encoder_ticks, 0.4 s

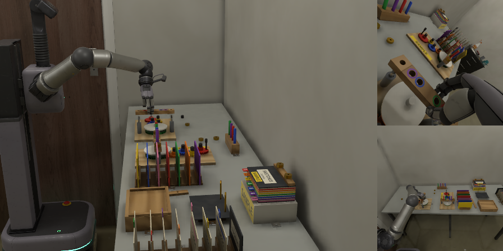R joints 132 32 40 86 97 94 -53, 535 -262 115, 1 -1 -100, -3 -100 1, 21, tips 13 21 104, 20 54 105, 5 54 105, -8 36 47. Torso joints 599. Base. Camera 472 -2193 655, 11 95 -30, 99 -12 -1
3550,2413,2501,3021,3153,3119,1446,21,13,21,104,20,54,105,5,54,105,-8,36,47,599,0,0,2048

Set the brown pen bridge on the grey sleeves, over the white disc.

3520,2411,2493,3030,3141,3091,1473,6,14,35,100,19,46,103,5,48,103,-8,36,47,599,0,0,2048
